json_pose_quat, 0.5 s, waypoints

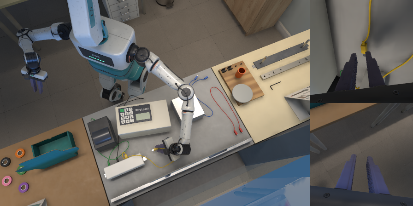R 409 -332 211, 42 -11 -90, 13 -97 18, 24. L 439 490 61, 7 -53 -85, 65 67 -36, 20. Base. Camera 624 563 1458, -31 -14 -94, -38 93 -1
{"right": {"position": [0.409, -0.332, 0.211], "rotation": [0.074, 0.971, 0.084, 0.212], "gripper": 0.024}, "left": {"position": [0.439, 0.490, 0.061], "rotation": [0.125, 0.325, 0.904, -0.246], "gripper": 0.020}, "base": [0.000, 0.000, 0.000]}

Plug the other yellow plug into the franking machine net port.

{"right": {"position": [0.409, -0.332, 0.210]}, "left": {"position": [0.452, 0.494, 0.045], "rotation": [0.114, 0.319, 0.903, -0.263]}}
